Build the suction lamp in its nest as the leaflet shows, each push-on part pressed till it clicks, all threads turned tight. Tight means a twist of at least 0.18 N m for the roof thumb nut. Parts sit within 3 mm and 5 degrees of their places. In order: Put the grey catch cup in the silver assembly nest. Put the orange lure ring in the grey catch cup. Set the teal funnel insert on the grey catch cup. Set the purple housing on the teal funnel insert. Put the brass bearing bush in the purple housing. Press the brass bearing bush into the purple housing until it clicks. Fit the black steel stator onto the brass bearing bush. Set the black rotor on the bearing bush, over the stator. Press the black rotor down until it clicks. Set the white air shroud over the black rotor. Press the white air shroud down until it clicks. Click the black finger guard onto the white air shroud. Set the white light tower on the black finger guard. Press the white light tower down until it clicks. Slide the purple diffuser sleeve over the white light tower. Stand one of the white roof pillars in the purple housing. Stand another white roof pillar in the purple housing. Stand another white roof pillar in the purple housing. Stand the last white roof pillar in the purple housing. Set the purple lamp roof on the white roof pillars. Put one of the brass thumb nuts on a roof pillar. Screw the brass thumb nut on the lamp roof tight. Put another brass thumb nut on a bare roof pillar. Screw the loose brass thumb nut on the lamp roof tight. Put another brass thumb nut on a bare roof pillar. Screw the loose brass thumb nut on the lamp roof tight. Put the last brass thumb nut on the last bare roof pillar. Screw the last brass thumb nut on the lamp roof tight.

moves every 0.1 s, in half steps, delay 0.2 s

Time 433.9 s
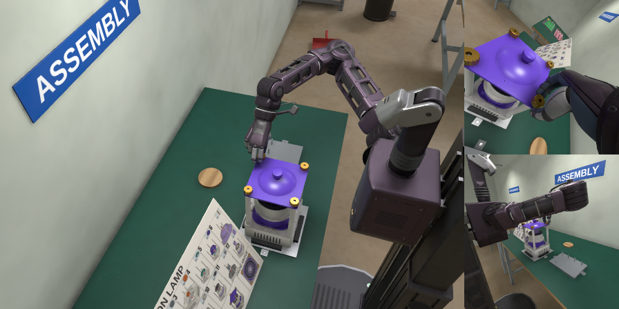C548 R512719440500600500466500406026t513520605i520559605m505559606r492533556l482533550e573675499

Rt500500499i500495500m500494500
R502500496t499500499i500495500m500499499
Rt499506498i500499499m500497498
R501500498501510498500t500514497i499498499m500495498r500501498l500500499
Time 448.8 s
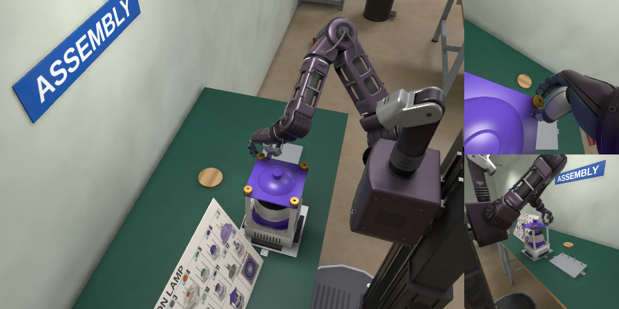C548 R511719440500600500422500563031t511517604i520560605m505562605r492535549l482534544e563644476

R499500497500498500500
R499500497500476500500r500501503
R501500498500448500500l500500501
R503500499500432500500l500500501
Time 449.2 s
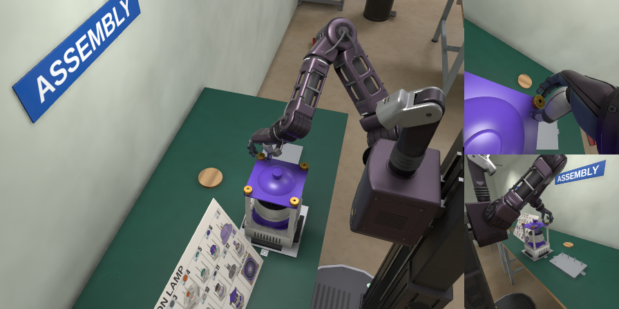C548 R511719440500600500422500562032t512517604i520561605m505562605r492533554l482532548e562644476

R503500499500426500500t500502500i500497500m500497500l500500501e549550563
R502498496500424500500t500505500i500495500m500495500
R499498497500426500500i500495500m500495500
R499498497500448500500t500504500i500494500m500495500
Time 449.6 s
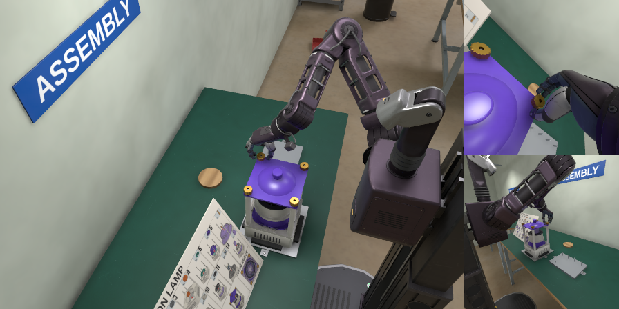C548 R511719440500600500402500521031t512517604i520561605m505561605r492534555l482533549e571651487

Rt500504500i500494500m500495500
Rt500504500i500494500m500499500
Rt501506499i499497499m500497499
Rt502514496i498494498m500493497r500500498l500501498
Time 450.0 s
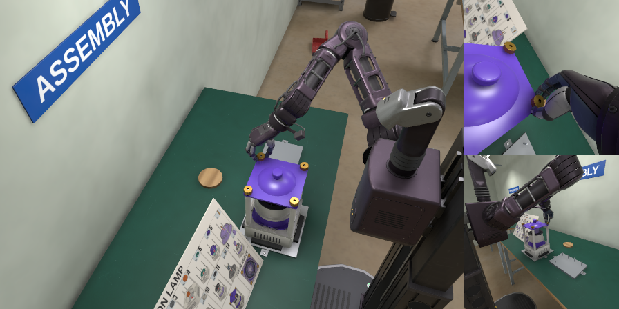C548 R511719440500600500401500484021t512522605i520554606m505555606r492534555l482533550e577657493

Rt503522492i498491496m500489495l501500498
R501500498i498490496r500500497l501500498
R501500498500502500500t502522492i498488496m499487495l501500498
R501500498500514500500r499500498l500500498
